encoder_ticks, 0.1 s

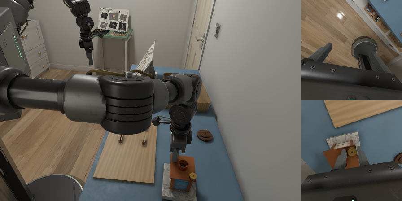R joints 95 36 -110 72 -74 9 157, 603 -371 125, 0 0 -100, 51 86 0, 31. L joints -39 140 22 129 -46 13 161, 413 364 232, 0 0 -100, 0 -100 0, 110. Torso joints 767. Base. Camera 307 -737 667, 36 74 -56, 92 -40 7
3125,2463,795,2871,1201,2146,3832,31,1610,3643,2297,3511,1529,2197,3876,110,767,0,0,2048

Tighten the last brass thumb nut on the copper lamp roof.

3153,2455,735,2883,1238,2177,3634,39,1612,3643,2297,3510,1528,2200,3876,110,765,0,0,2048
